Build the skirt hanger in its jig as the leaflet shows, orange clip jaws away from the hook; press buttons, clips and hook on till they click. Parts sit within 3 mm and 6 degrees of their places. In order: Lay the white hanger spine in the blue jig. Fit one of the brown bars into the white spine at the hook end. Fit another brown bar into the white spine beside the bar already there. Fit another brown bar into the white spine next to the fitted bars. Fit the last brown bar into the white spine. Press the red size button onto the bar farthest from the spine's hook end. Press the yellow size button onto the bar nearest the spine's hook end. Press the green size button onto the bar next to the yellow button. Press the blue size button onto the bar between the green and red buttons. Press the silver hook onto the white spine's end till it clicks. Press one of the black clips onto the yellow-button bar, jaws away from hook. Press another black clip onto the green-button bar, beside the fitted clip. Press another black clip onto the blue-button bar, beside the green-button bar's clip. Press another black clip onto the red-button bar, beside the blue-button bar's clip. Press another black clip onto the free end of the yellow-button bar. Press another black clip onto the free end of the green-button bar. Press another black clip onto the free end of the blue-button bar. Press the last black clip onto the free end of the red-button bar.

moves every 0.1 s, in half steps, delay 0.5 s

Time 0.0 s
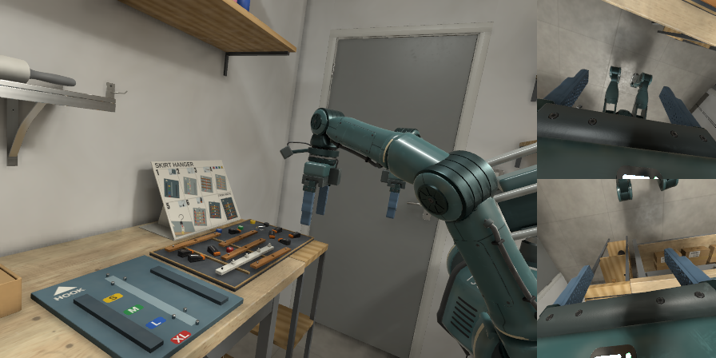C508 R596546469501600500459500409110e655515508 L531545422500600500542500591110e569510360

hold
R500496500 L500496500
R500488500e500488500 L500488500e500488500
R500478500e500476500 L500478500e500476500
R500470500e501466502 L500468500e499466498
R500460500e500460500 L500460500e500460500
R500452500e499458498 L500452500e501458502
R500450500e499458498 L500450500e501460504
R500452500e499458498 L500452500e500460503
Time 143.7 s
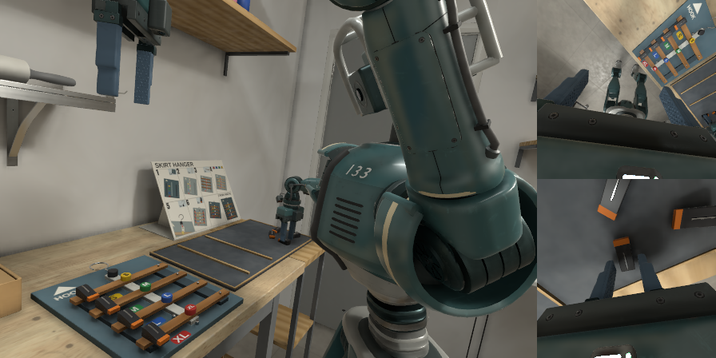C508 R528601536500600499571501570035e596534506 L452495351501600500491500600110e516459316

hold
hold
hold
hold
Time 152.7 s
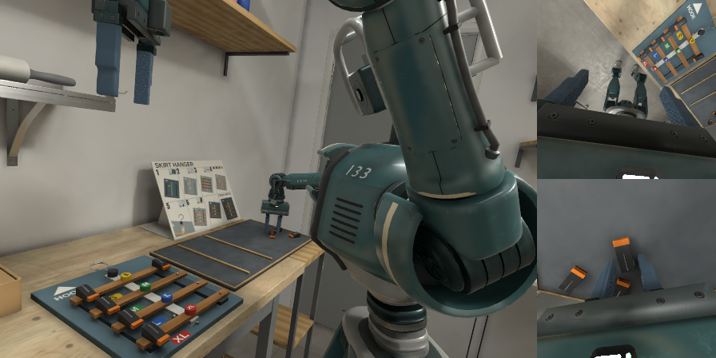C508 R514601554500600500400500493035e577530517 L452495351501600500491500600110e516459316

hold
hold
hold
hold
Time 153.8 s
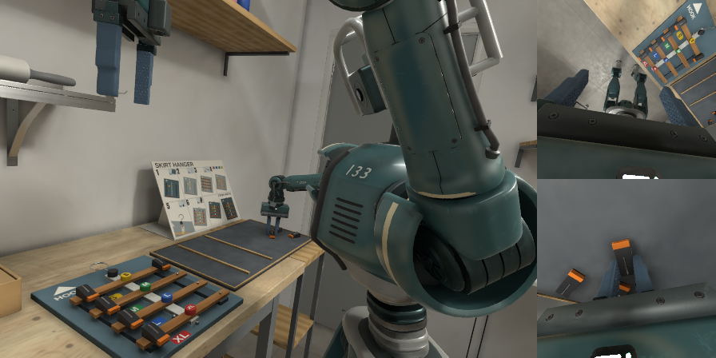C508 R514602554500600500400500493021e577530517 L452495351501600500491500600110e516459316

R446468400499474498500e485496507
R441488391499476498500e473500511
R439496388498476501500e463496514
R439500385498474501500e452492517
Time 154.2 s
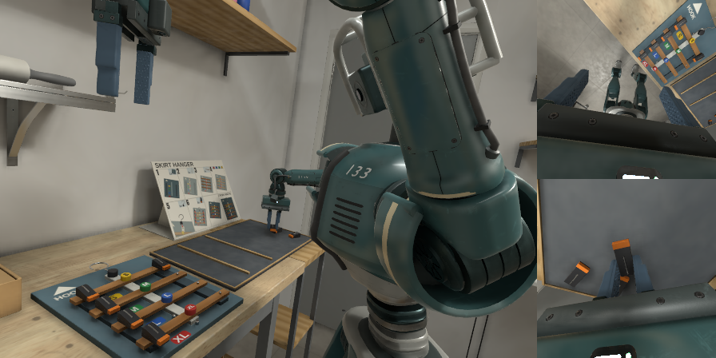C508 R512587549499600500401499486021e579528516 L453495351501600500491500600110e516459316

R441502387498474501500e438494518
R441502387498474501500e428492518
R441500387498476501500e418492515
R441500387500476500500
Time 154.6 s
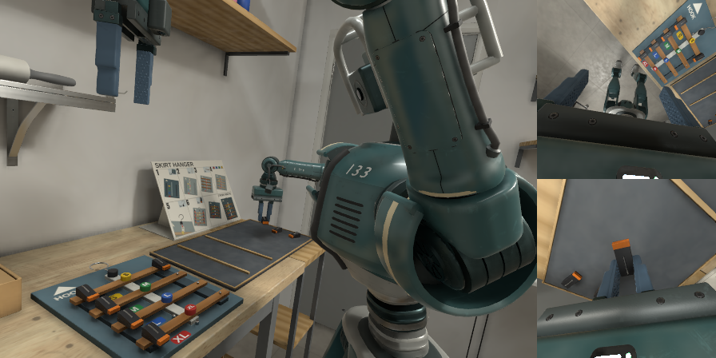C508 R499583526500600500406500467021e574527518 L452495351501600500491500600110e516459316

R440498390500474500500
R442500388497474500500
R441500387498476501500
R441500387498476501500
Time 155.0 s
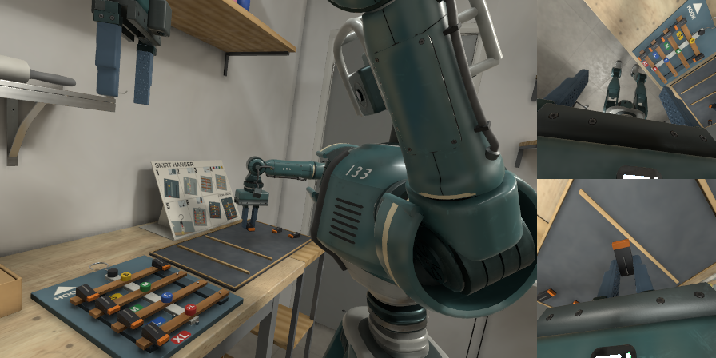C508 R488583504500600500413500451021e559526522 L452495351501600500491500600110e516459316

R439500388498474501500
R440500390498474501500e383484449
R442502388500476500500
R444512394500476500500
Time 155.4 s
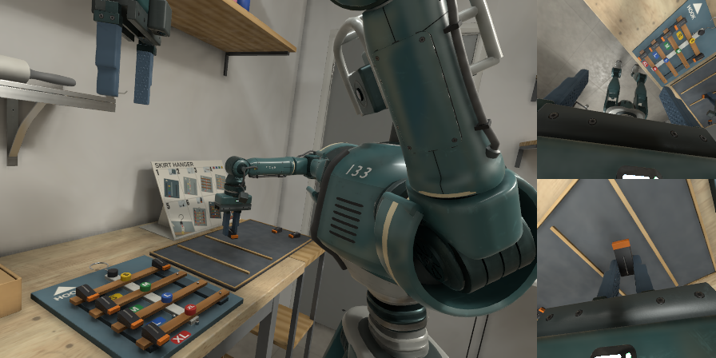C508 R475583479500600500424500435021e533522521 L452495351501600500491500600110e516459316

R449524401498476501500
R467538437498484501500
R485544474500490503500
R496528495
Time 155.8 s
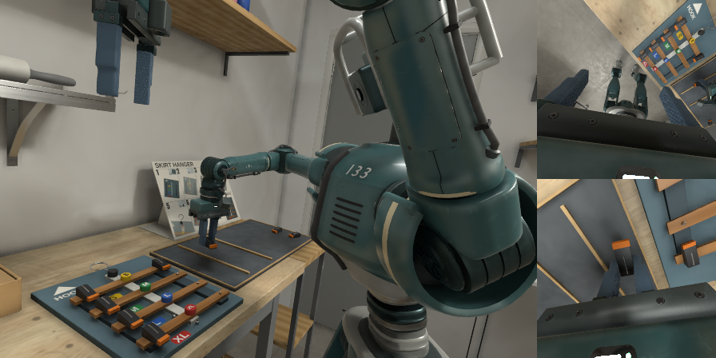C508 R462583455500600500438500422021e506519510 L452495351500600500491500600110e516459316

hold
R501500502
hold
hold
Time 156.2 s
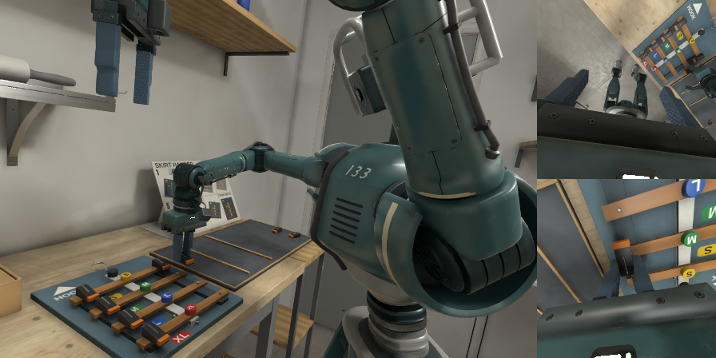C508 R453590437500600500450500414021e492522499 L452495351501600500491500600110e516459316

hold
hold
R498500501
hold
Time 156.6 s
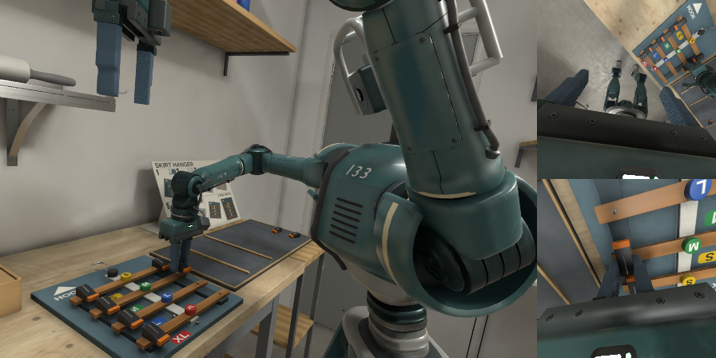C508 R453592437499600500451500413021e492522499 L452495351501600500491500600110e516459316

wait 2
R498508501
R498514501502498499500
R497516500
R499518498
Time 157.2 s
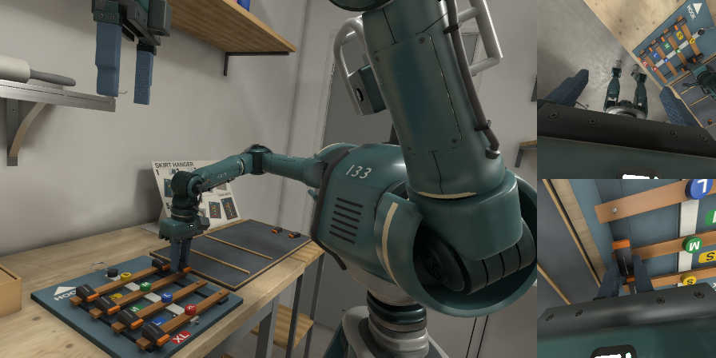C508 R453592437499600500450500413021e493522499 L452495351501600500491500600110e516459316

R500528500
R501538502
R501534502
R501534502
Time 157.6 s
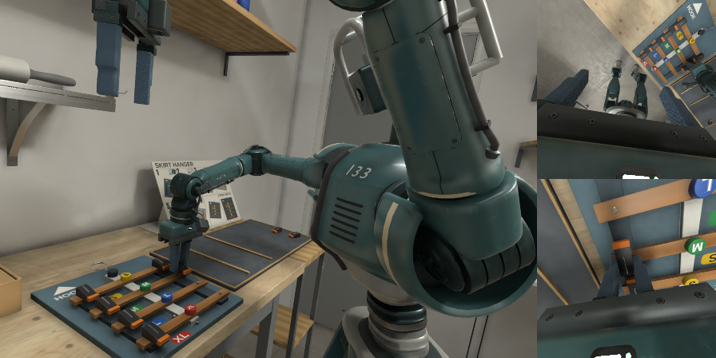C508 R452594437500600501451501413021e492523499 L452495351501600500491500600110e516459316

Re496508495
hold
hold
R501518502
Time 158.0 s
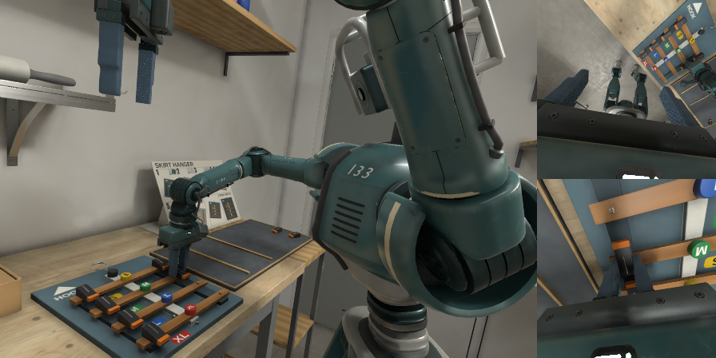C508 R452596437499600501451500413021e492524498 L453495351500600500491500600110e516459316

R501504502
R501500502
R501500502500500500514
hold
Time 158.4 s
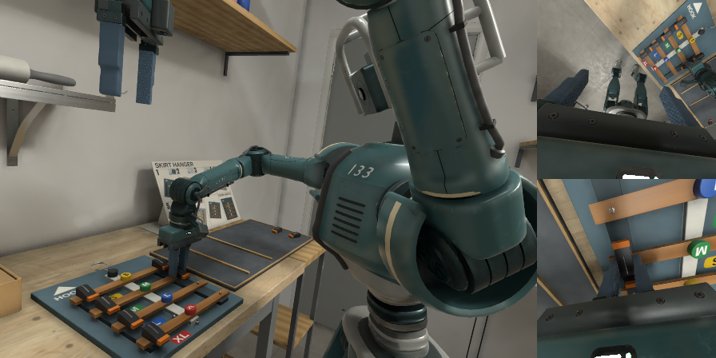C508 R452596437499600501451500413021e491524498 L453495351500600500491500600110e516459316

hold
hold
hold
R500500500
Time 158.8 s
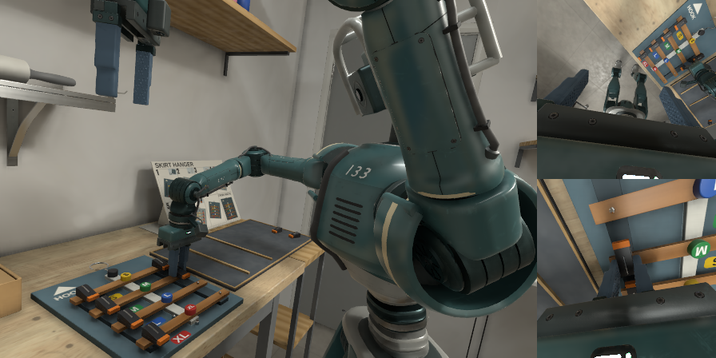C508 R452596437500600501451501413027e492524498 L452495351501600500491500600110e516459316

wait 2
R500478500500502500500
R503452508500506500500
R519440538500516500500
R538444572499528498500
R549464596499536498500
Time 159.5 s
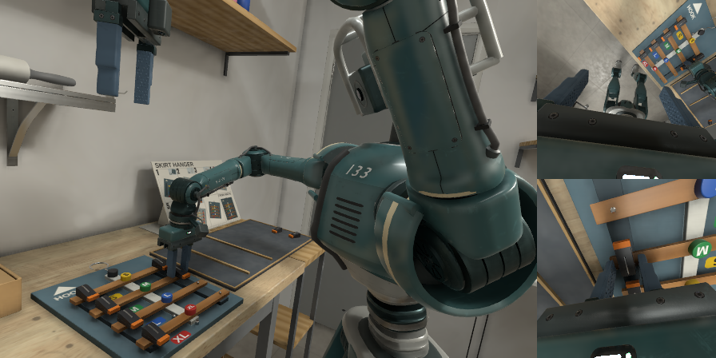C508 R452596437500600501451501413035e492524498 L452495351501600500491500600110e516459316

R557486607500538500500
R558498612500538500500
R557500610500540497500
R559500613500540497500
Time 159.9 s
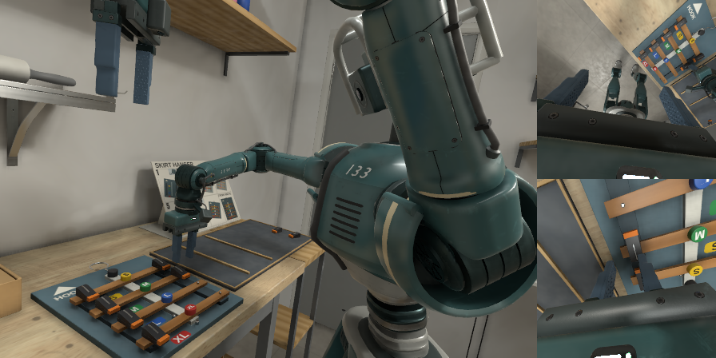C508 R458584448500600500438500422035e500520506 L452495351501600500491500600110e516459316

R559502613500538500500
R558502612500538500500e618514513
R558500612502540499500e610518501
R558500614502540499500e602518495
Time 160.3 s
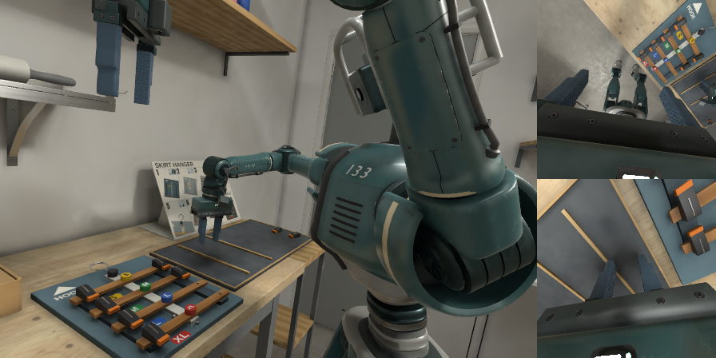C508 R469583470500600500420500441035e525521519 L452495351501600500491500600110e516459316

R557502613502538499500e590516489
R558502612502538499500
R557500610500538500500
R558500612500540500500
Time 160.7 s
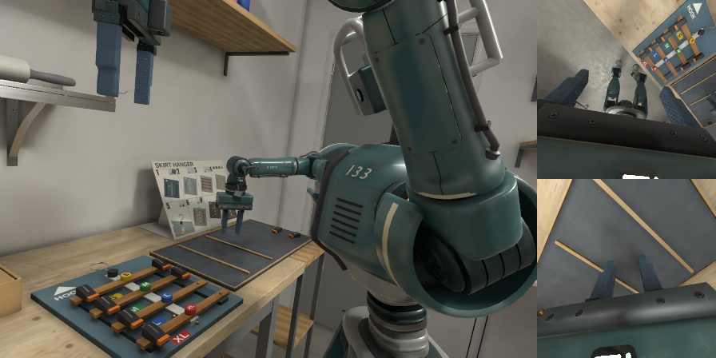C508 R484583498500600499404500471035e552525523 L452495351501600500491500600110e516459316

R559500613502540499500e546506485
R557500610502538499500e531506488
R558500612502538499500e521506491
R559500613502540499500e509504495
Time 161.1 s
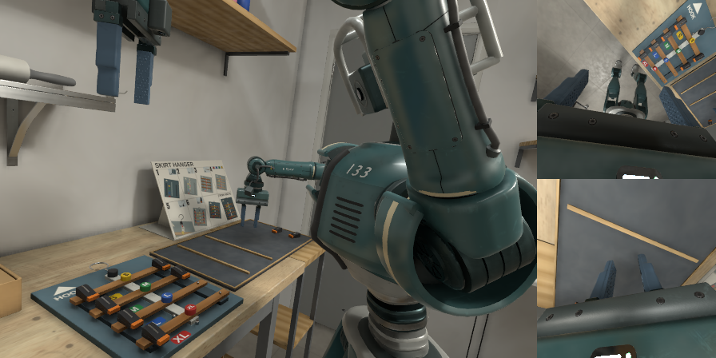C508 R496583523500600499400500501035e570527520 L452495351501600500491500600110e516459316

R558502612500540500500
R555512607500538500500
R548520599503534500500e480504507
R534534567503526500500
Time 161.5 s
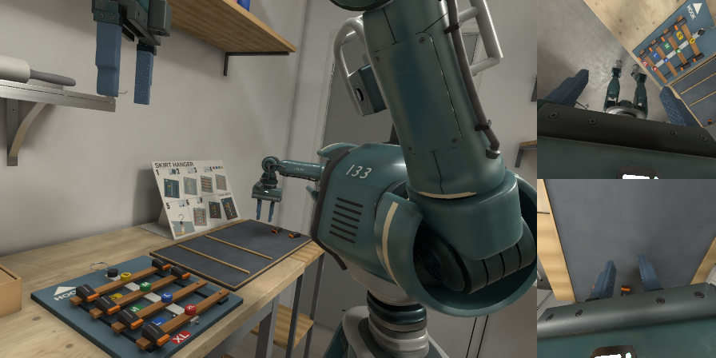C508 R509583547500600499405501530035e578528517 L452495351501600500491500600110e516459316

R514540532502514499500
R502526509502506499500
R497508502
hold
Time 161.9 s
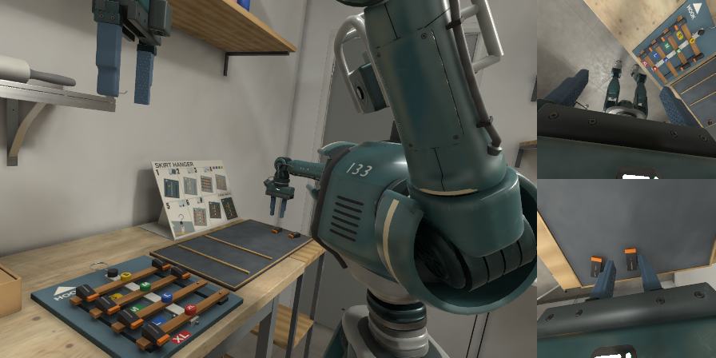C508 R521586570499600498417500556035e576528518 L452495351501600500491500600110e516458316

hold
hold
R499500498
R499510498
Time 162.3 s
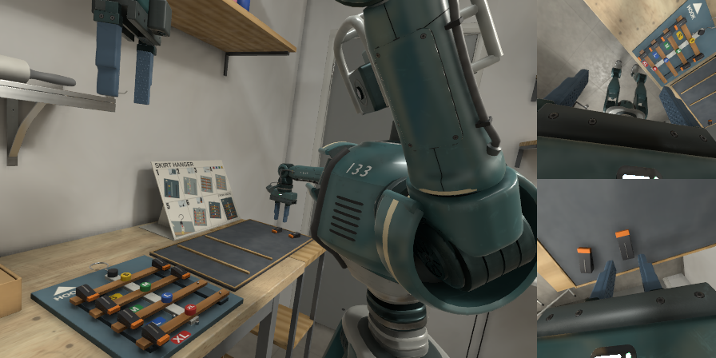C508 R522591572500600499420501559035e574529518 L452495351501600500491500600110e516458316

R499530498502498499500
R496542498
R496542498
R499536498e496514501
R502524499
R501512502
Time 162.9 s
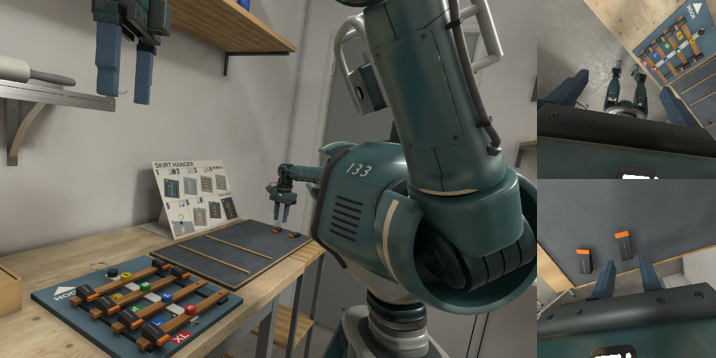C508 R522593572500600499419500559035e574530518 L452495351501600500491500600110e516458316

hold
hold
R500500500500500500477
hold
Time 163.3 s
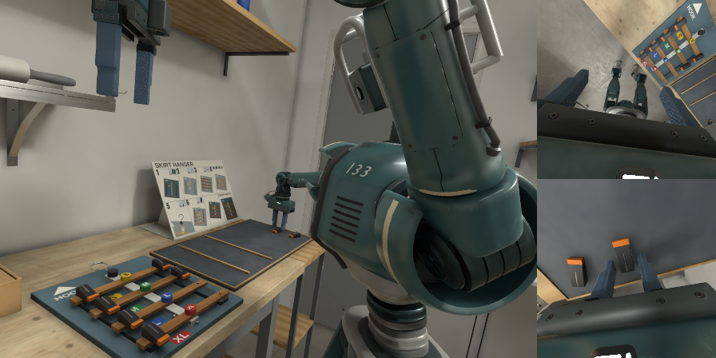C508 R521602571500600500419501559035e572532519 L452495351501600500491500600110e516459316

hold
hold
hold
hold
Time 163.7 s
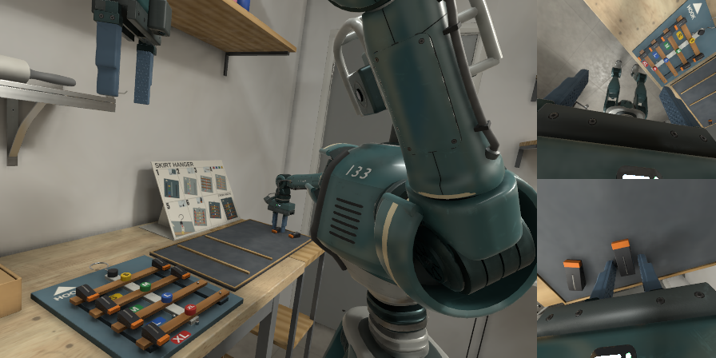C508 R521602572500600500419501559032e572532519 L452495351501600500491500600110e516459316

hold
hold
R500476500500498500500
R498448494500494500500
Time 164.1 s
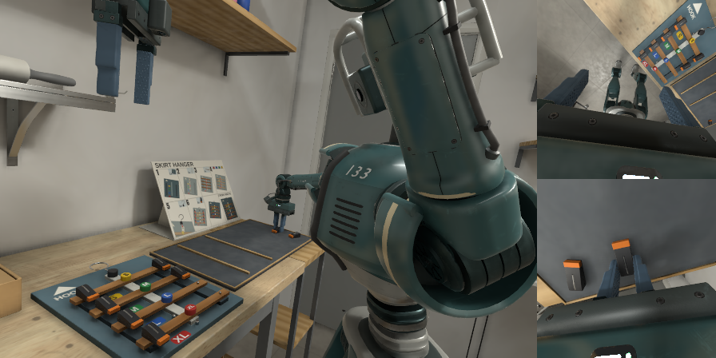C508 R521602572500600500419501559021e572532519 L452495351501600500491500600110e516459316

R491424472500484500500
R480414447500472500500e528488491
R468438416500464500500e527498489
R456468390498462501500e523500490
R452490378497462500500e514498495
R455500376497462500500e506500498
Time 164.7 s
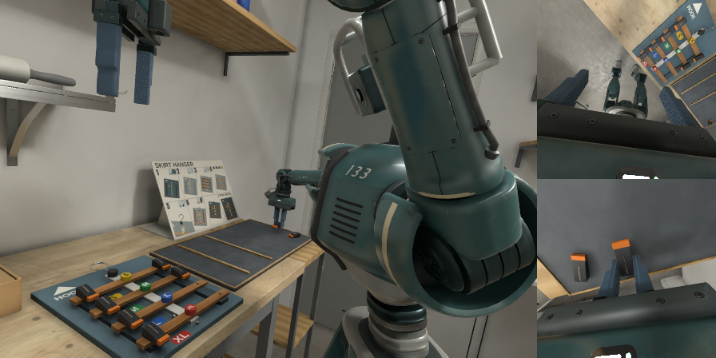C508 R520590567500600500414500551021e575529518 L452495351501600500491500600110e516459316

R452500373497460500500e492500503
R452500375498460501500e480500507
R451502374498460501500e467498513
R452502375497462500500e453494518
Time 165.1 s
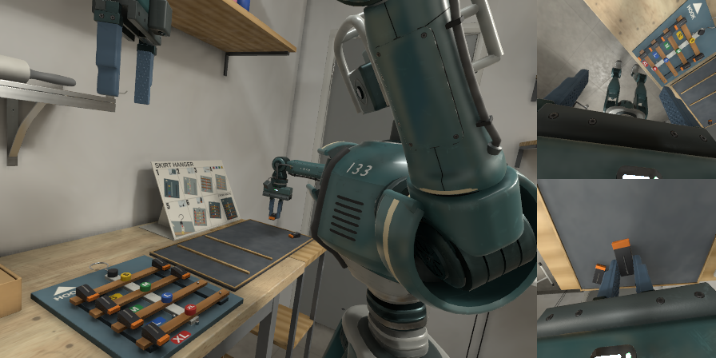C508 R512583547500600500404500528021e581528516 L452495351501600500491500600110e516459316

R452502375497462500500e440494521
R452502375498462501500e426490522
R452500375498460501500e409490520
R452500375497460500500e391490516
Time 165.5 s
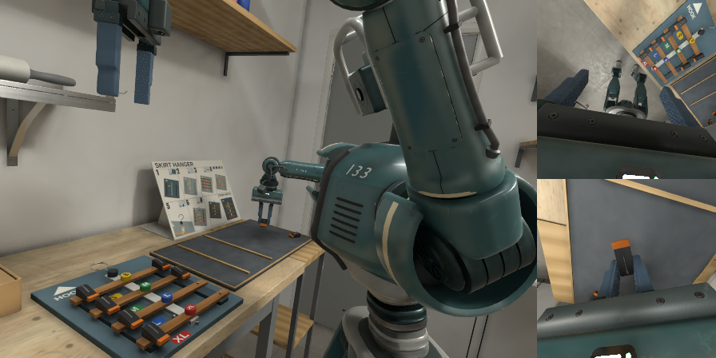C508 R502583520500600501400500498021e577528517 L452495351501600500491500600110e516459316

R450500377498462501500
R453500377500462500500
R453500377500462500500
R453500377498462501500
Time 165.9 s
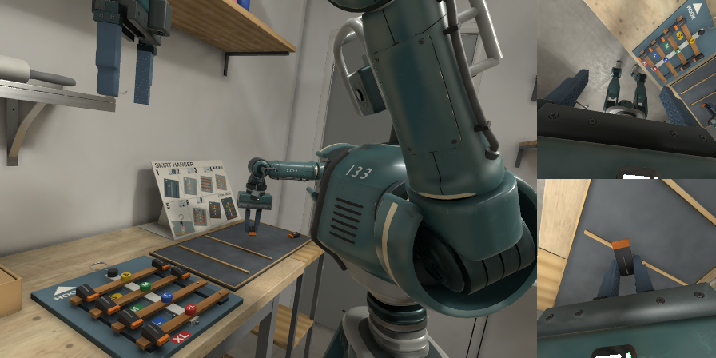C508 R492583492500600500405500468021e561526522 L453495351501600500491500600110e516459316

R453500377497462500500e360482449
R453502377497462500500e364480431
R453512380498460501500 Le499502498
R459524391498464501500
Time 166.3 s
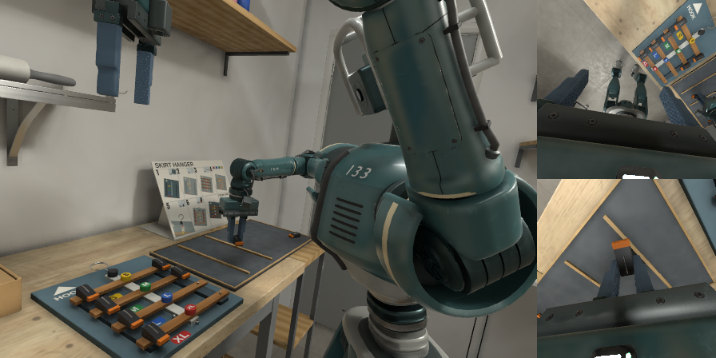C508 R482583465500600501419501442021e531522521 L452495351500600500491500600110e516459316

R475538431498474501500
R488546471500484500500
R495530494
hold
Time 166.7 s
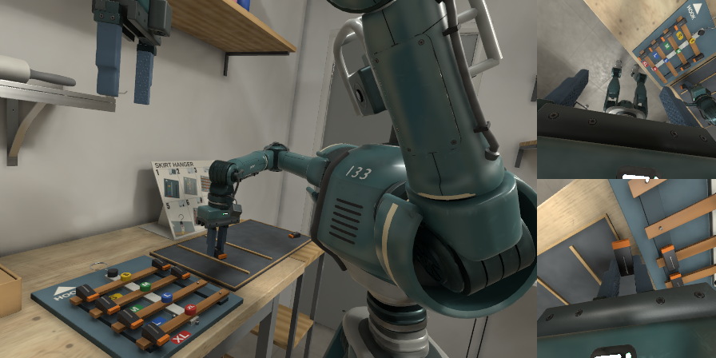C508 R470585435501600500442501418021e501518507 L452495351501600500491500600110e516460316

hold
hold
R497508502501498502500
R496516501
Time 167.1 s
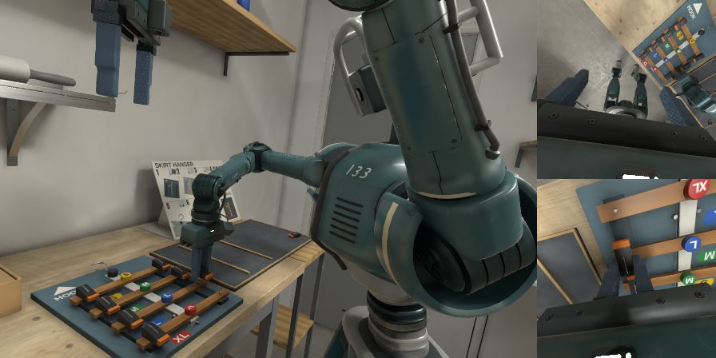C508 R468592429501600500451501413021e491521498 L452495351501600500491500600110e516459316

R497516500
R498516501
R500528503
R500536500
R500532500
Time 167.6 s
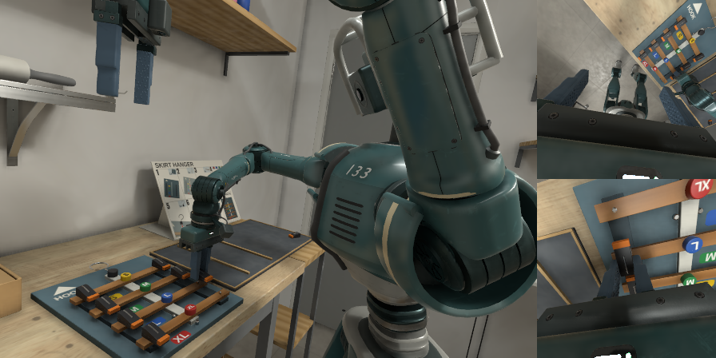C508 R468593429500600501451501413021e491522498 L452495351501600500491500600110e516459316

R501532502
hold
hold
R501516502
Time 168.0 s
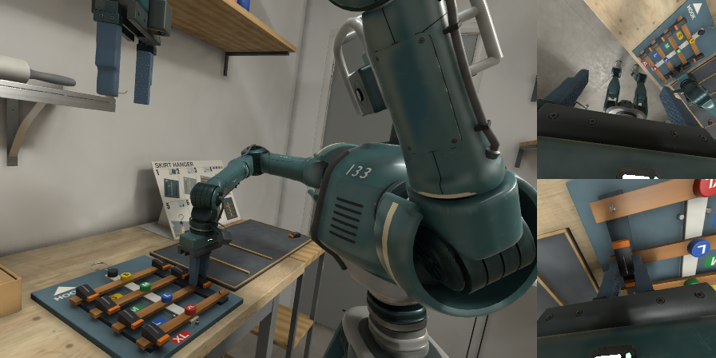C508 R467596429499600501451500413021e491523497 L453495351500600500491500600110e516459316

R501504502
R501500502
R501500502500500500514
hold
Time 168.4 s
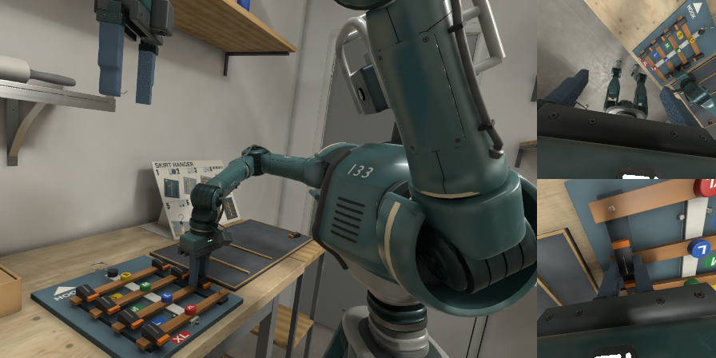C508 R467597429499600501451500413021e491523497 L453495351500600500491500600110e516459316

hold
hold
hold
hold
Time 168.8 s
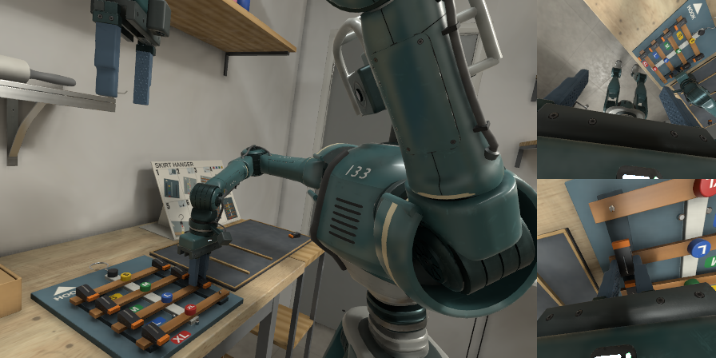C508 R467596429500600501451501413029e491523498 L452495351501600500491500600110e516459316

R500476500500502500500
R503454508498506501500
R520442535500520500500
R538442569500534500500
R552462594500540500500
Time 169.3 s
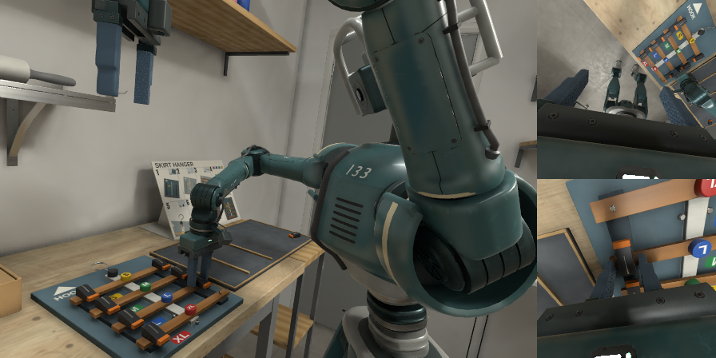C508 R468596429500600501451501413035e491523498 L452495351501600500491500600110e516459316

R560486608499544498500
R563498611499546498500
R561500609502546499500
R562502614502546499500
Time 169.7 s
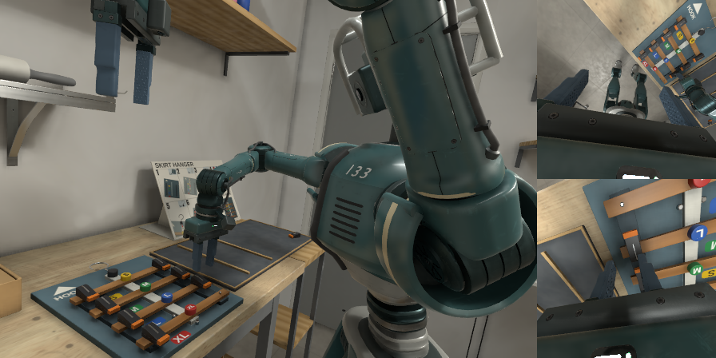C508 R473584439499600500436500423035e500519506 L452495351501600500491500600110e516459316

R561502612502546499500
R563502611502546499500e656522499
R564500612502546499500e651526483
R562500614500546500500e634522468
